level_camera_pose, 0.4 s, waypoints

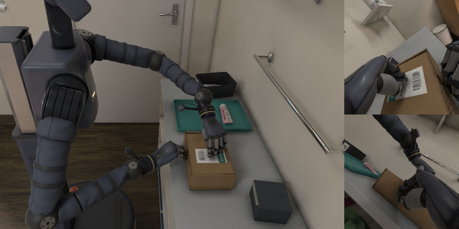R 81 790 814, 67 60 43, 51 -80 33, 0, tips 15 43 124, 21 53 126, 4 50 125, -13 51 122, -28 53 109. L 195 739 773, 10 94 -33, -25 35 90, 0, tips 14 -46 121, 22 -51 126, 4 -49 124, -13 -51 122, -27 -53 109. Base. Camera 1611, 4 59 81, 100 -6 0
R520697453567560543551420533000t500500500i500500500m500500500r500500500l500500500 L549685443510594467475535590000t500500500i500500500m500500500r500500500l500500500 B500500500

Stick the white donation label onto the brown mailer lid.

Rt501504499i499497499m500499500 L541686443509594467475534591000t502486494i498513495m500505498
